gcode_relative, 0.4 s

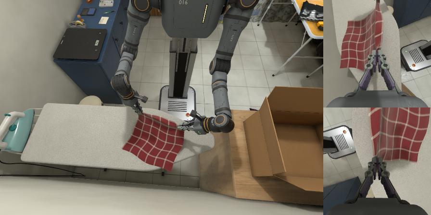R 459 -244 997, 15 23 -96, 95 -32 7, 2. L 537 -8 998, -12 -71 -69, -94 31 -16, 2. Camera 794 -70 1763, -43 -6 -90, -7 100 -3

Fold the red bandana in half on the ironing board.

T1 G91 G1 X-5.2 Y-2.2 Z89.4 A-0.2 B-2.9 C0.7 S1.8
T2 G91 G1 X-7.6 Y1.8 Z89.2 A-3.2 B-8.1 C0.5 S1.1
